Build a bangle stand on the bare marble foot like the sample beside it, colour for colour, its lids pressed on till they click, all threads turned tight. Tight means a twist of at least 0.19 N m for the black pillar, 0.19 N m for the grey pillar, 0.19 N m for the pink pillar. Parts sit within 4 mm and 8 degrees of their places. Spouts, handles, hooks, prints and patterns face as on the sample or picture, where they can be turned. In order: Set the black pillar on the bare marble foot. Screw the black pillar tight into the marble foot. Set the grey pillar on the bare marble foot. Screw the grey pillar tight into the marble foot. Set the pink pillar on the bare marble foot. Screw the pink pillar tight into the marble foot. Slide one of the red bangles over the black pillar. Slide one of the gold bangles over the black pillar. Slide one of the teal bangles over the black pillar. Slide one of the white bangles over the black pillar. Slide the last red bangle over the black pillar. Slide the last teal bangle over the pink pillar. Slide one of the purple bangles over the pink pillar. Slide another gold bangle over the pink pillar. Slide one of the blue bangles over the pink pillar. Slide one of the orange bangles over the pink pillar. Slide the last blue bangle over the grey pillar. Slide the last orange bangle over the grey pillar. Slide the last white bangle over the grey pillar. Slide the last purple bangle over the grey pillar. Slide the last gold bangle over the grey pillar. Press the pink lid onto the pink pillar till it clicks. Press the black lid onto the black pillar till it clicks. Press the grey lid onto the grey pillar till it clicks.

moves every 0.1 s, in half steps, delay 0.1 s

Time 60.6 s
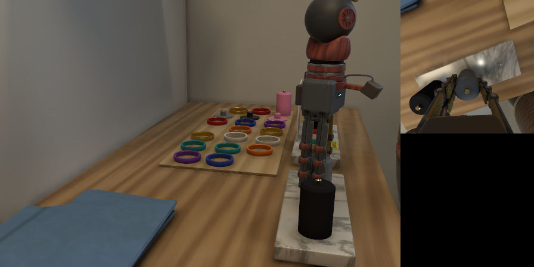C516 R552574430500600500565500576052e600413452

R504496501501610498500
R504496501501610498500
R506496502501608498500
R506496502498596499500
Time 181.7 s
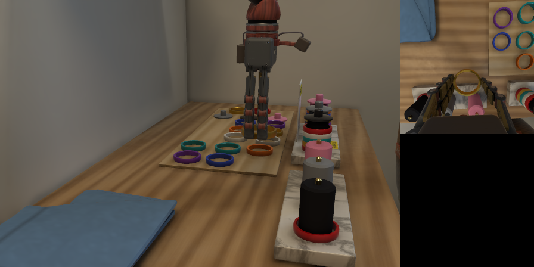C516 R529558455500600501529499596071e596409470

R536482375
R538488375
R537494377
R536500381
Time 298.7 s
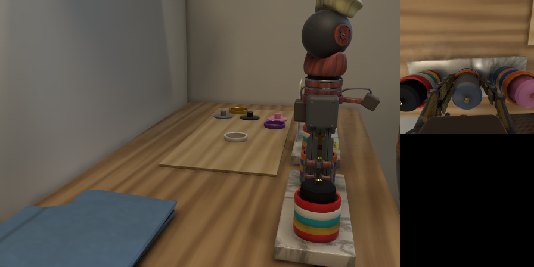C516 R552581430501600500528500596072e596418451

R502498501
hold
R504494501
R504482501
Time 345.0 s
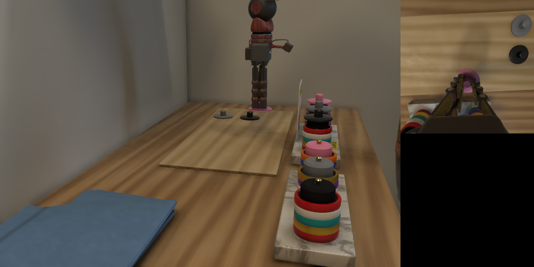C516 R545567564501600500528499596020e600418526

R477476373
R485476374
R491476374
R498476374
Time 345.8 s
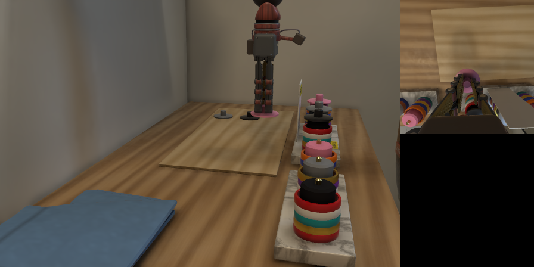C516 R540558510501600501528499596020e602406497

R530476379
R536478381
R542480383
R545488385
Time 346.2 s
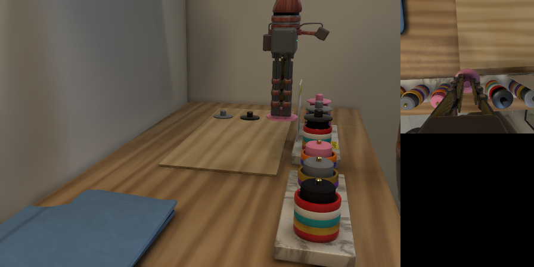C516 R547554484500600501528499596020e609401484

R549494390
R545502406
R538508425
R529510447
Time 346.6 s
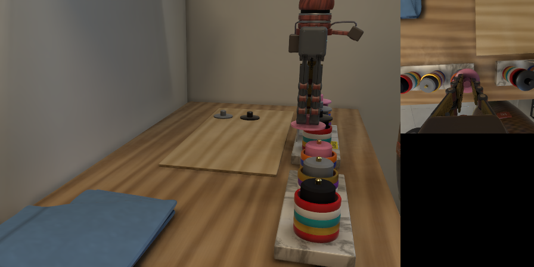C516 R556554462500600501528499596020e615399473

R519508469
R510502485
R506500496
hold
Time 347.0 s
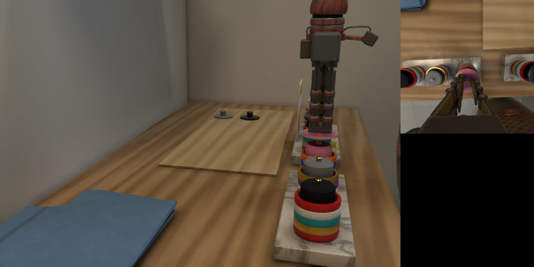C516 R559556455501600500528500596020e616399470

hold
R502496501
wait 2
R502496505
hold
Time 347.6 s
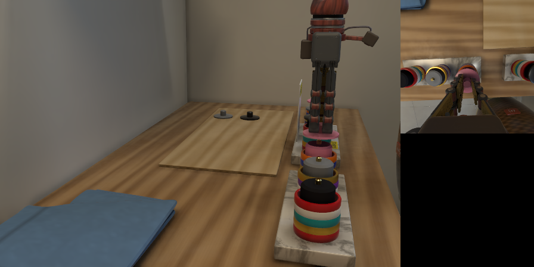C516 R559556455501600500528500596020e616399470

hold
hold
hold
R502506501
R502514501
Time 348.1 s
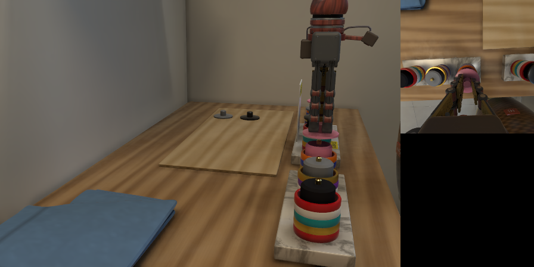C516 R559556456501600500528500596020e616399470

R504516501
R503514503
R503514503
R504516501
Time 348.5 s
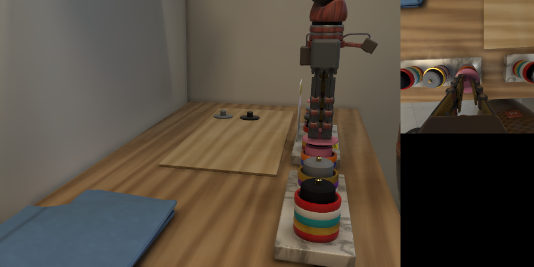C516 R559560456501600500528500596020e613401469

R504520500
R504524500
R504530500
R504538500
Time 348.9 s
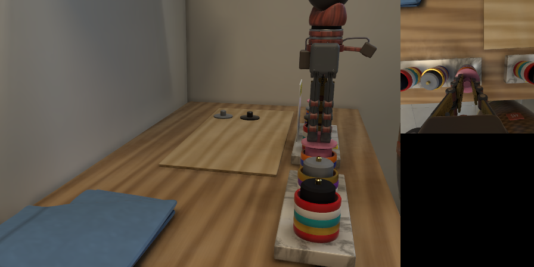C516 R559561456500600500528500596020e611402469

hold
hold
R504526500
R504512500
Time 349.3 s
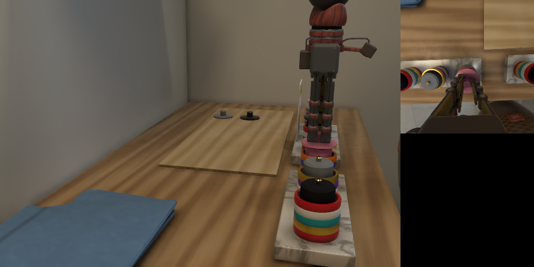C516 R559561456500600500528500596020e611403468

R504502500
R504494500
R504492500
hold
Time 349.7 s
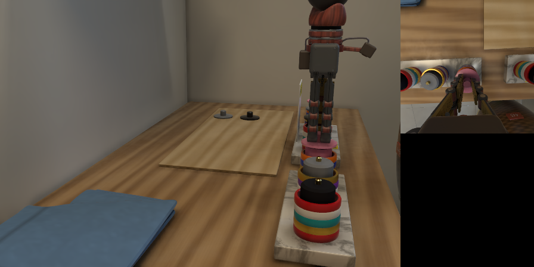C516 R559561456501600500528499596020e612402469

hold
R504492500497500501520
hold
R504492500500500500500
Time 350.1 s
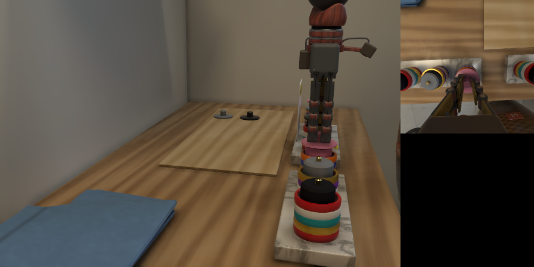C516 R559561456500600500528500596020e612402469

hold
hold
hold
hold
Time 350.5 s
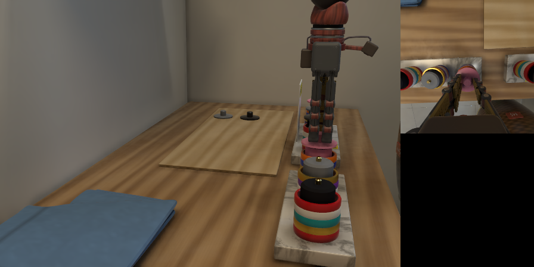C516 R560560456500600500528500596035e613401469

hold
R502488501
R504474501
R501460509
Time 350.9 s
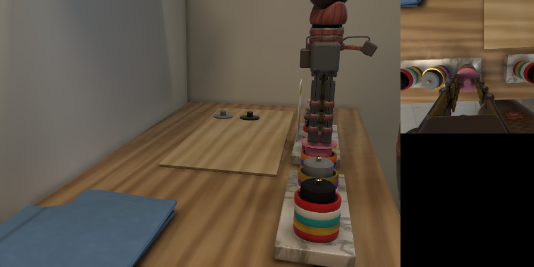C516 R559560456501600500528500596040e613401469

R495454524
R485460550
R472478583
R461494609
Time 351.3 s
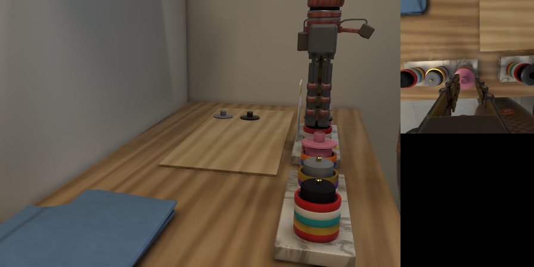C516 R558552461500600500528500596040e618397473

R460502624
R462506629
R467512629
R471516628
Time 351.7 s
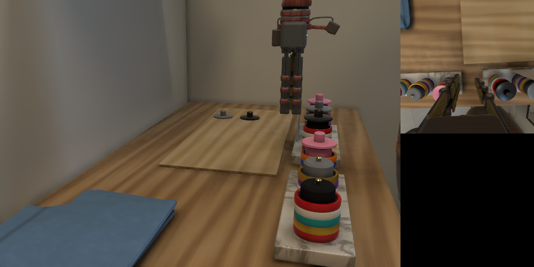C516 R549552486501600499528501596040e613399484

R475520630
R477522631
R479524631
R481524632
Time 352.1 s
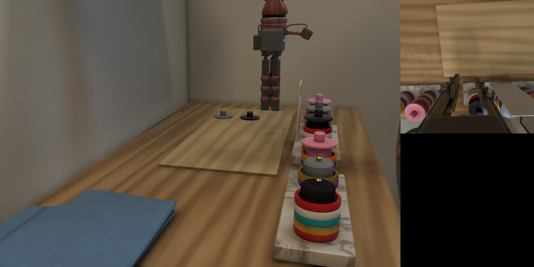C516 R543557513501600498528501596040e605404497

R485526632
R489526631
R494526631
R496524632
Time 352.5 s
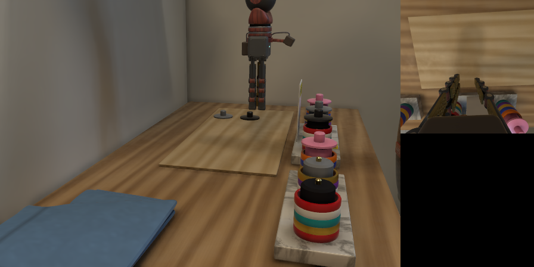C516 R539562541501600498528501596040e600412512

R498526630
R503526630
R505526629
R510524628
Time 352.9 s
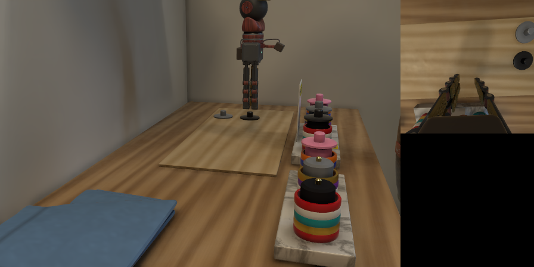C516 R539568569501600498528501596040e597422528

R512524629
R515524626
R515524622
R516522607
